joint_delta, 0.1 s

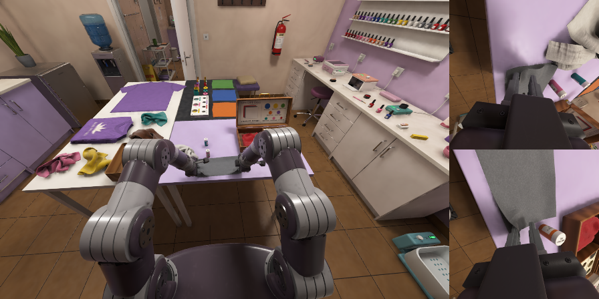R joints -6 32 28 90 23 4 -108, 562 -132 831, 44 7 -90, 90 1 44, 22. L joints -5 24 42 83 59 9 36, 552 117 831, 43 -17 -89, 90 1 44, 22. Torso joints 642. Base. Camera 25 -5 1520, 70 -4 -71, -6 -100 0

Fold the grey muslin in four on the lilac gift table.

R500499499503499500502506 L500501498502498500502506
